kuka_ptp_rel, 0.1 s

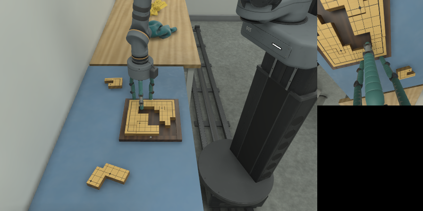R joints -14 52 75 97 -1 10 -141, 495 -181 33, 1 0 -100, 99 15 1, 68. Torso joints 883. Base. Camera 713 562 694, -27 -69 -67, -93 37 1

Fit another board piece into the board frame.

PTP_REL {A1 0.50, A2 -0.30, A3 -1.01, A4 -0.03, A5 -0.46, A6 1.22, A7 0.16}
